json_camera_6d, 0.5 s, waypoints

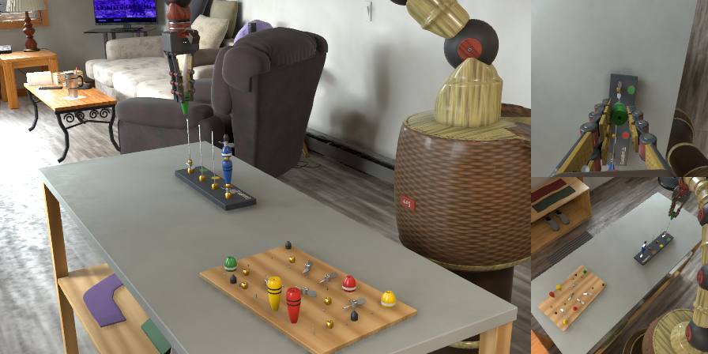R -230 -234 1941, 3 95 31, 80 -21 56, 22. Base. Camera 628, -3 -95 -31
{"arm": {"position": [-0.230, -0.234, 1.941], "rotation": [-0.600, -0.230, 0.766, 0.799, -0.211, 0.563], "gripper": 0.022}, "base": [0.000, 0.000, 0.000]}

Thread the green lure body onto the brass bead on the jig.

{"arm": {"position": [-0.229, -0.232, 1.939], "rotation": [-0.601, -0.232, 0.765, 0.799, -0.212, 0.563], "gripper": 0.000}, "base": [0.000, 0.000, 0.000]}
